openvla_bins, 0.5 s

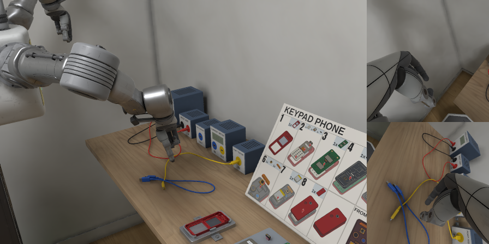R -40 111 1262, 27 94 18, -7 -17 98, 9, tips 16 33 134, 16 69 135, 7 47 80, -11 44 71. L -435 -310 1473, 16 93 34, 12 33 -94, 10, tips 17 -32 122, 18 -69 123, 7 -47 80, -11 -43 71. Base. Camera 670, -8 -92 -38

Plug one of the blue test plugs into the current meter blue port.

109 134 132 150 132 198 22 128 128 128 128 128 128 128 128 128 128 128 128 128 128 128 128 128 128 24 128 128 128 128 128 128 128 128 128 128 128 128 128 128 128
